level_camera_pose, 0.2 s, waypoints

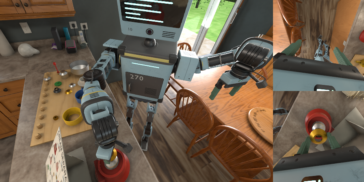R -80 584 213, 0 100 -1, -15 -1 -99, 57. L 437 409 428, 0 100 0, -96 0 -28, 110. Base. Camera 797, 4 69 72, 100 -6 0
R480646303500600499485499401057 L609602357500600500404500472110 B500500500

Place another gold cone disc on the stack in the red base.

R480649303500600499485499401052
